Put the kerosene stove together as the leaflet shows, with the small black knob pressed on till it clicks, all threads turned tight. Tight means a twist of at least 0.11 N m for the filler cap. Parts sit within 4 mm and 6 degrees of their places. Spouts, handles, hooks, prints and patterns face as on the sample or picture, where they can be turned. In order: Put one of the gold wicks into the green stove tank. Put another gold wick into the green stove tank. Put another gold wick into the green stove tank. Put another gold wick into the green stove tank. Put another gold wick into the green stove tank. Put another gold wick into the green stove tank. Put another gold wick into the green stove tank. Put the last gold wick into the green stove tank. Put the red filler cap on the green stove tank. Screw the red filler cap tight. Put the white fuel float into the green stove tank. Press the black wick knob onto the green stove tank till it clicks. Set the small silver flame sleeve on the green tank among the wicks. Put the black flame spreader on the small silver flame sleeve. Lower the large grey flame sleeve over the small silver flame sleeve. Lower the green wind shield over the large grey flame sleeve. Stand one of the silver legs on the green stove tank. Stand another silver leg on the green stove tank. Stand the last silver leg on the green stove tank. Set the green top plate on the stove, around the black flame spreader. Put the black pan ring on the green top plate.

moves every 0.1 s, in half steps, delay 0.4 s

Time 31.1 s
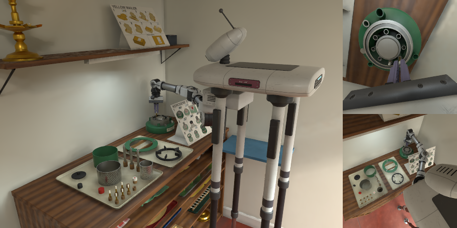C518 R469657738499600498400499502006e536607680

hold
R499508498
R499504498
hold
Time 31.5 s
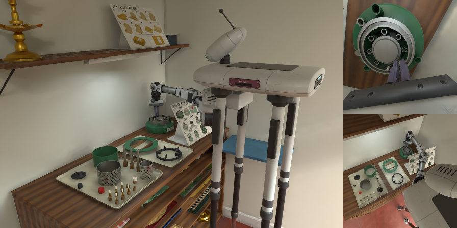C518 R469664738499600498400499502006e537611680

hold
R499504498500500500514
hold
hold
hold
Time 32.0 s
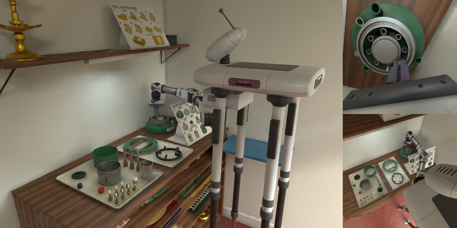C518 R469664738499600498400499502006e537611680

hold
R501500502
R500488500
R500466497500498500500
R497450481500496500500
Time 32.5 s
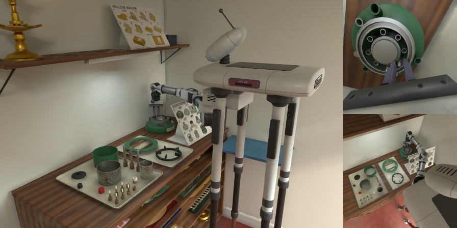C518 R469664737499600498400499502020e537611680

R493448453500492500500
R488460426500488500500
R485472407500486500500
R483482395500486500500
